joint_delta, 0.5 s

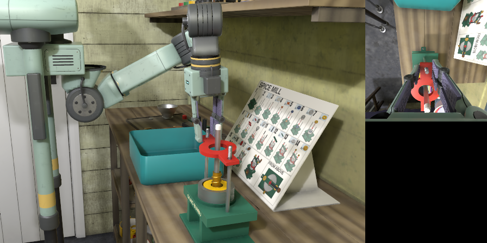R joints 5 117 76 98 -115 -103 -18, 477 -396 212, 7 5 -100, 100 0 7, 27. Torso joints 598. Base. Camera 194 -1147 448, 28 93 -25, 96 -28 1

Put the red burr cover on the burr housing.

R484473497519506523498489 B500500500
